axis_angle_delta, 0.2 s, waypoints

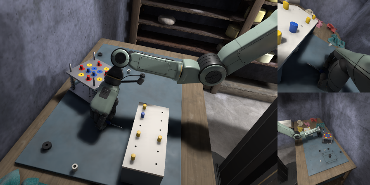R 688 202 899, 0 0 -100, 27 96 0, 10, tips 22 35 128, 24 77 130, 8 52 89, -13 49 79. Base. Camera 547 664 1493, 5 -75 -66, -98 -17 12

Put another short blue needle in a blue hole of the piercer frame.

position: 0.0 0.0 2.0; rotation: -0.13 0.97 -0.20 0.1; gripper: 1.1; thumb: 0.0 0.0 0.0; index: 0.0 -0.1 0.0; middle: 0.0 0.0 -0.1; ring: 0.0 0.0 0.1
base: 0.0 0.0 0.0
